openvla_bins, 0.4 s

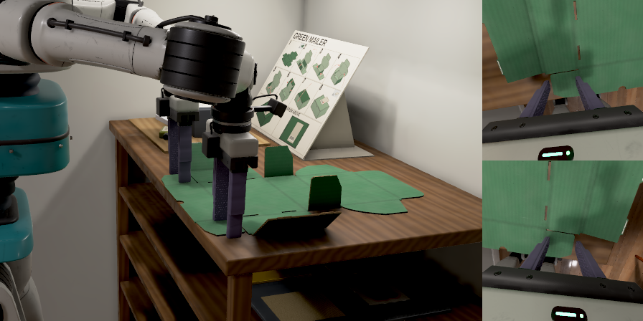R -24 104 1146, -5 94 33, 35 33 -88, 61. L -128 25 1410, -1 98 22, 35 21 -91, 61. Base. Camera 430, 3 -96 -27

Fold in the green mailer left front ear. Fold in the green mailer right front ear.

126 124 132 128 128 128 121 130 126 123 128 128 128 119 128 128 128
